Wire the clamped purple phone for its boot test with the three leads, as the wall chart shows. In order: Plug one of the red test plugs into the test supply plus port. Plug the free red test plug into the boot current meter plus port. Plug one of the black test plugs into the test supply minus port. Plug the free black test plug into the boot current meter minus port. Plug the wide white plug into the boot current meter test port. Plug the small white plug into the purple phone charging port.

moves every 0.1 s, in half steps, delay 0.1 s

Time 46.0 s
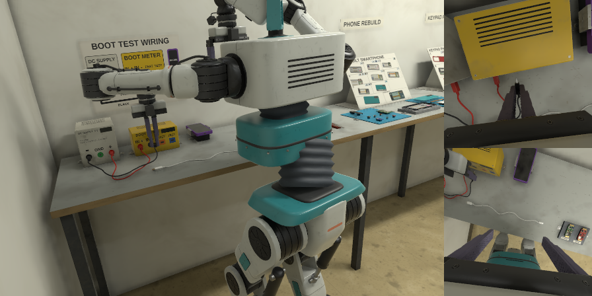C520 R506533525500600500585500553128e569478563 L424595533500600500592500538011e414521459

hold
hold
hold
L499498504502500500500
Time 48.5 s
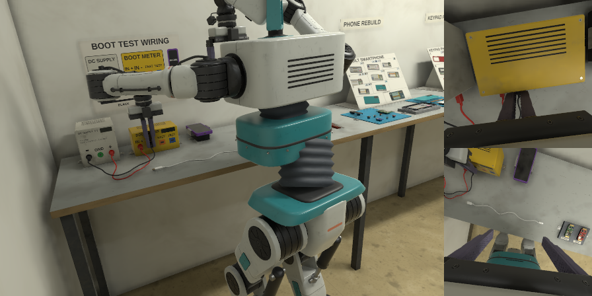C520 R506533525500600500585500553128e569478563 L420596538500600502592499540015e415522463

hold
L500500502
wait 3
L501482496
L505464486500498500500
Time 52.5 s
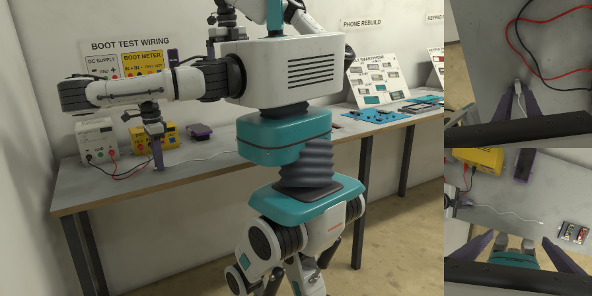C520 R506533525500600500585500553128e569478563 L435604498500600500459500591015e413524428

hold
hold
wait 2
L501470504500502500500
L503442512500508500500
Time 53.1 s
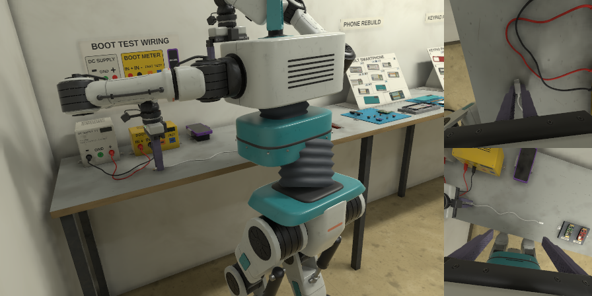C520 R506533525500600500585500553128e569478563 L435602499500600500460500591015e413523428

L504448526500524500500
L506468540500538500500
Re500500500 L507484546500550500500e496486550
L509494545500558500500
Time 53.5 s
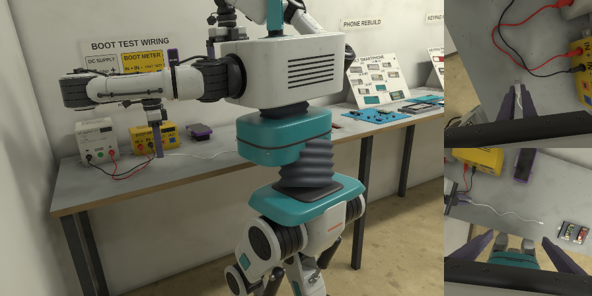C520 R506533525500600500585500553128e569478563 L437594506500600499486501599015e412520436

L508496549500560500500
L510498555500562500500
L511498559500562500500
L511496561502562500500
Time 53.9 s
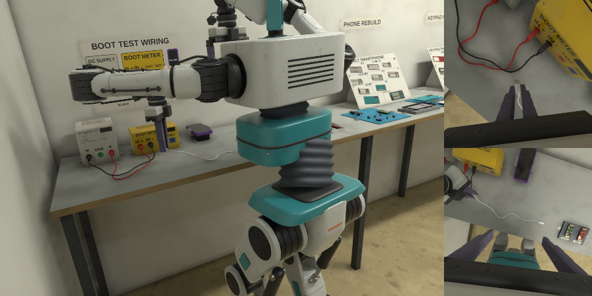C520 R506533525500600500585500553128e569478563 L439593518500600499533501594015e413520449

L511496561502562500500
L511496559502560501500e512492557
L508498549502560501500
L506498542502560500500
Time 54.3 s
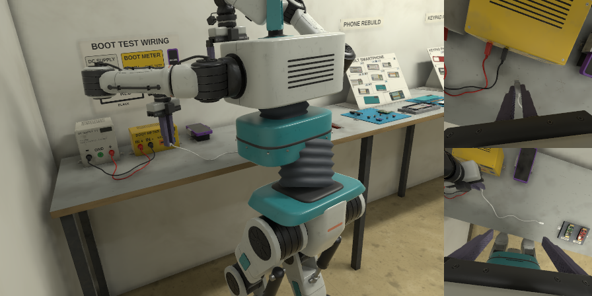C520 R506533525500600500585500553128e569478563 L441592531500600499572500569015e415519461

L506502542500552500500
L508506548500540500500
L506516548500528500500
L504522540502516501500
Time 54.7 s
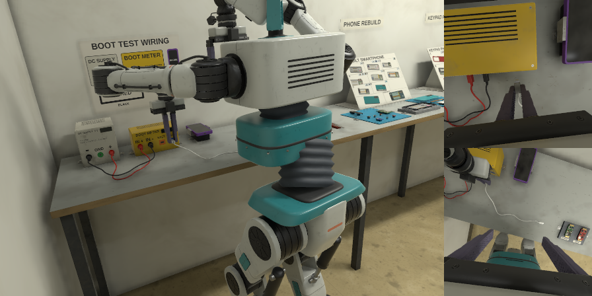C520 R506533525500600500585500553128e569478563 L443593540501600499590500544015e417520468

L501514522502506501500
hold
L500500500
hold
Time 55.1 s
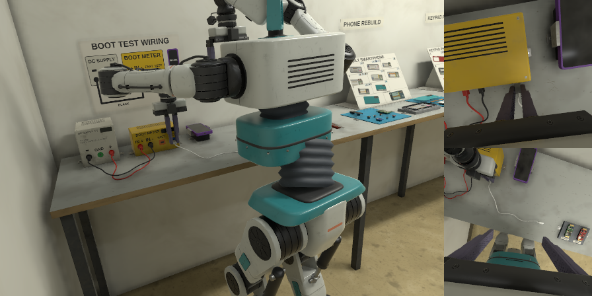C520 R506533525500600500585500553128e569478563 L443596544500600500592500540015e419521473

L500500500
L499498504
L498498509502500500500
L497498511
L495500512
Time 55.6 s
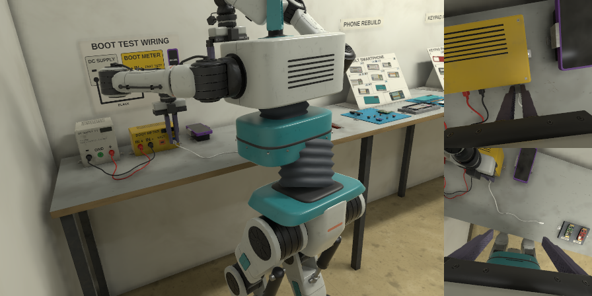C520 R506533525500600500585500553128e569478563 L443595545500600500592500540015e420521474

L495502514
L494500516502500501500
L490500519
L489502523505500503500
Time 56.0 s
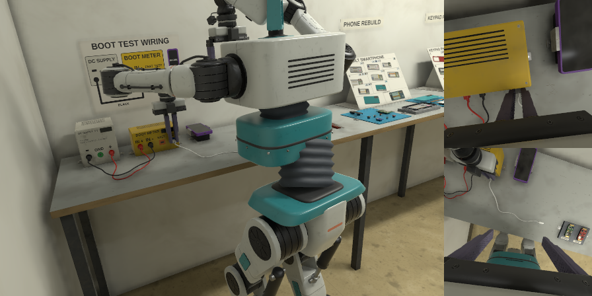C520 R506533524500600500585500553128e569478563 L442595547500600500592500540015e421522475

L491502523
hold
hold
L493502514
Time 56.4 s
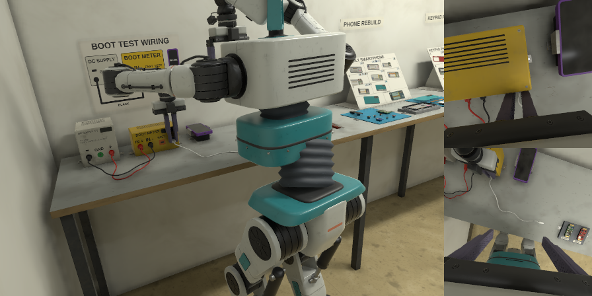C520 R506533524500600500585500553128e569478563 L441595548500600499592501540015e421522477

hold
L497500505504500501500e498492492
L501500498
L501500498502500500500
hold
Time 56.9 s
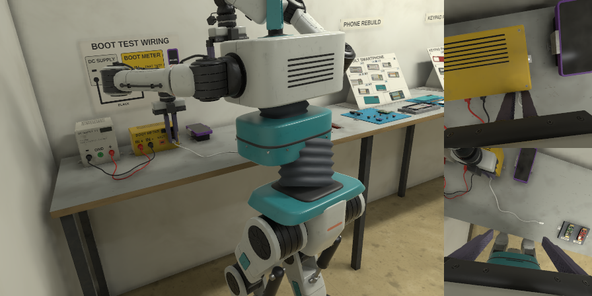C520 R506533525500600500585500552128e569478563 L441596548499600501592500540015e420521475

L501500498
hold
L501500498498500500511
hold
L500500500
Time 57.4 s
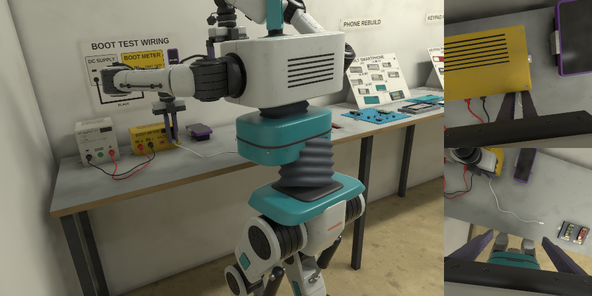C520 R506533525500600500585500553128e569478563 L441595548499600501592500540015e421521476

hold
hold
hold
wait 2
R528500503 L501480496
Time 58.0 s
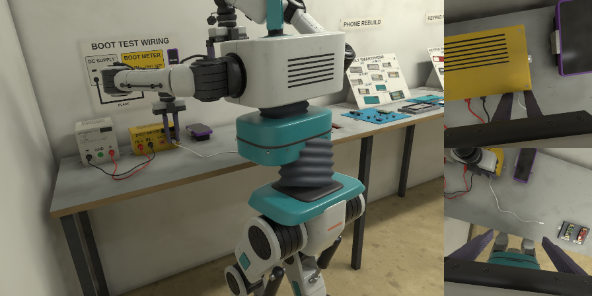C520 R506533525500600500585500553128e569478563 L441596548499600500592500540026e421521476

R558500508 L508462490500502500500
R583500510 L533460477500510500500
R598500513 L555470466500518500496
R609500514e599514518 L564482474500532500500
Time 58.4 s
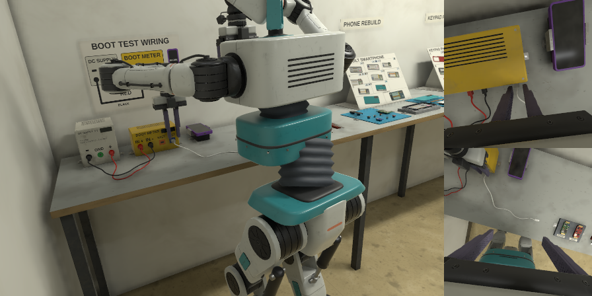C520 R520533526500600500585500553128e584480568 L446589544499600501594500535026e420518473

R614500517e608518512 L567492489500546500500e509490518
R615498516e611526505 L591498500498554499500e520492538
R615498516e611532499 L614500502498556499500e533496556
R617500516e613538490 L624500502500556500500
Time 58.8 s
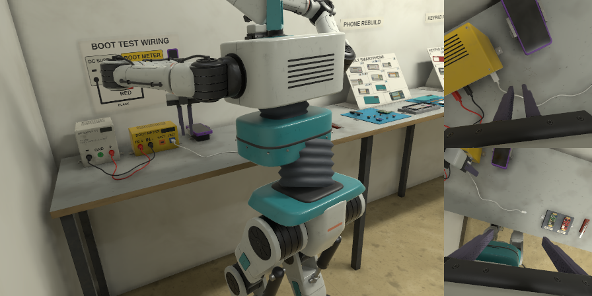C520 R542533529499600500585501553128e603483570 L461587542500600501600500505022e422517478

R615500515e613544482 L624498502500556500500
R606500513e603548474 L620500503500556500500
R594500512e588548472 L612500503500556498500
R572500509e565538473 L593502501500558498500
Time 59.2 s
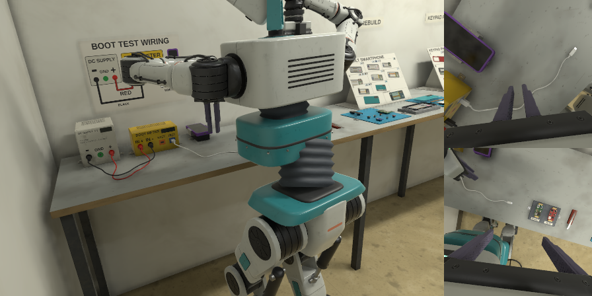C520 R566533533499600500585501552128e629493566 L489587542499600501593501462022e433516492

R551498506 L581504502500556498500
R526498504 L594508503500548498500
L612514503502540500500
L614520500502534500500
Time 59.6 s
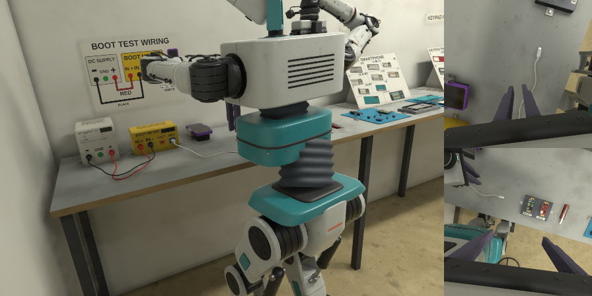C520 R578533534499600500585500553128e640500561 L510588543500600500569500428022e446517504

L599522502500530500500
L577520503500526500500
L554514501501522498500
L529506501501512498500
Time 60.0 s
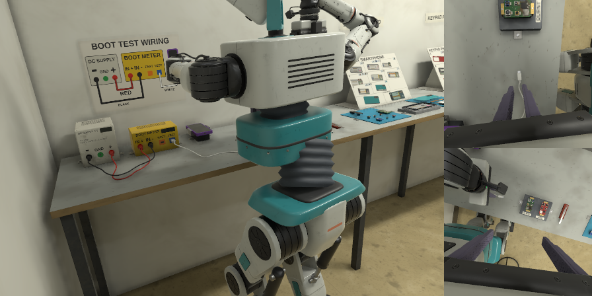C520 R578533534500600500585500553128e639500561 L533593543499600500548500412022e465521514

hold
hold
hold
L498520500e496504499
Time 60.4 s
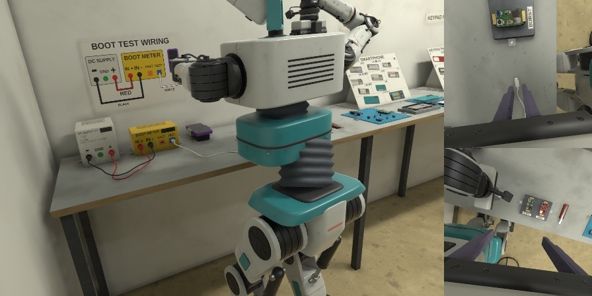C520 R578533534500600500585500553128e639500561 L535593543500600500545500411022e466521514

L496538501e500512500
L494544501500498500500
L496542501
L499532502
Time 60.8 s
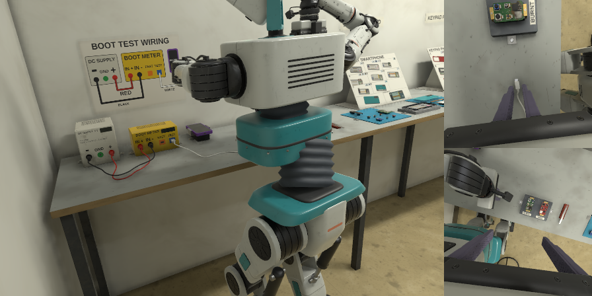C520 R578533534500600500585500553128e639500561 L534601544500600500546500411022e466525514

L500520500
hold
hold
hold
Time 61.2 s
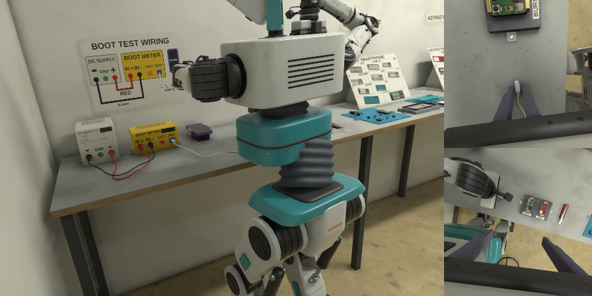C520 R578533534500600500585500553128e639500561 L534604544500600500546500411022e466526514

L500500500500500500478
hold
hold
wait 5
L496472501500496500500
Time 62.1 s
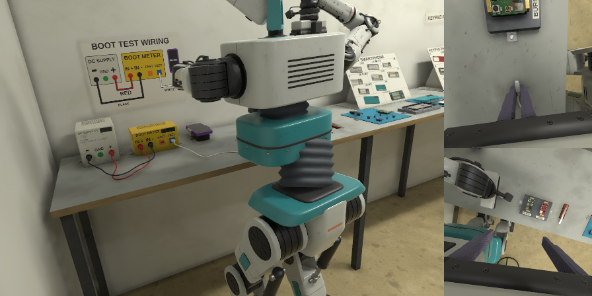C520 R578533534500600500585500553128e639500561 L534605544500600500546500411011e466526514

L490446502500492500500
L473446509500480500500
L458460513498466500500
L442474517498452500500
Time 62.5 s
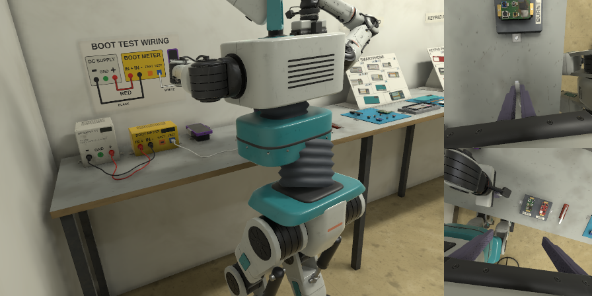C520 R578533534500600500585500553128e639500561 L532596544500600501553500415011e463522513

L430484517500444500500e453484479
L425490521500442500500
L421492522498442500500
L420494520498442500500
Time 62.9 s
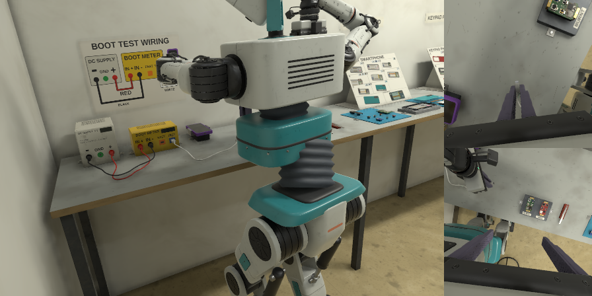C520 R578533534500600500585500553128e639500561 L515591549500600500585500448011e451519507

L420496520500442500500
L420498518500442500500
L422502517500442502500e462494470
L428504516500442502500e469496475
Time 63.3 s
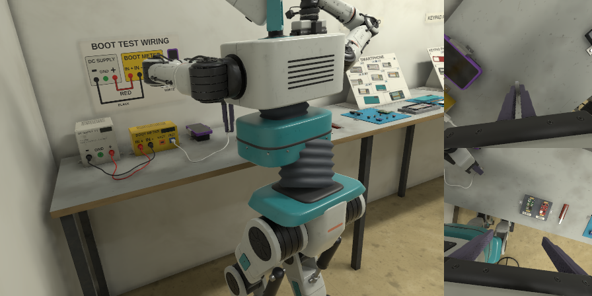C520 R578533534500600500585500553128e639500561 L499590553501600500599499485011e443519502

L434506515500444500500e474500478
L440510515500452500500
L447514517500462502500
L457520517500476502500
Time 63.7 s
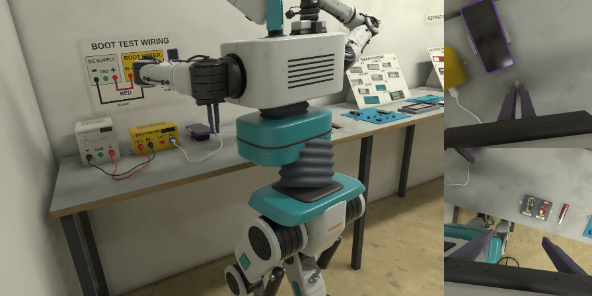C520 R578533534500600500585500553128e639500561 L482592557500600500595500531011e437520497

L469522516500486500500
L482514511
hold
hold
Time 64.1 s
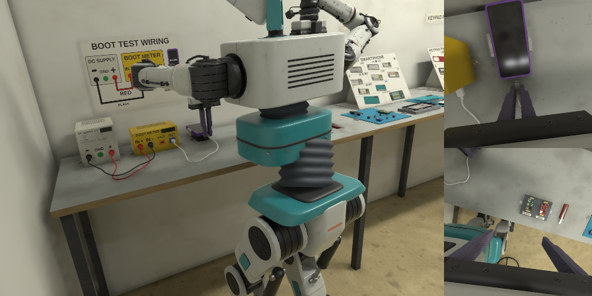C520 R578533534500600500585500553128e639500561 L477596560500600500592500539011e436521496

hold
L499498504
L498496509502498501500
L497496511
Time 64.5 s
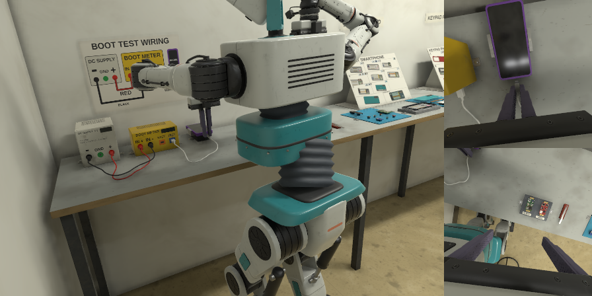C520 R578533534500600500585500553128e639500561 L477596560500600500592500539011e437521497

L495498512
L495500514
L494500516502500500500
L493500520
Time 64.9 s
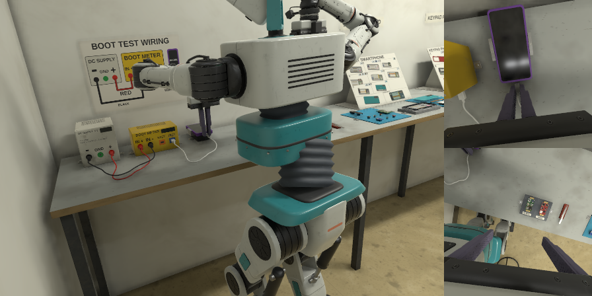C520 R578533534500600500585500553128e639500561 L476595562500600500592500540011e438521498

L489500523
L491500521507500502500
L494500516507500502500
hold
